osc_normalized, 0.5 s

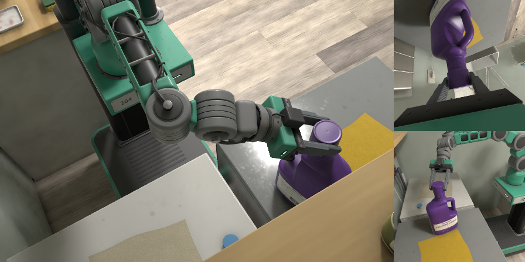R 675 238 301, 30 79 -53, -93 36 0, 57. Camera 933 -140 1007, -49 19 -85, 49 87 -8

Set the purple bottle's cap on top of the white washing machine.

[-0.291, -0.454, 0.121, 0.000, 0.000, 0.000, 0.19]
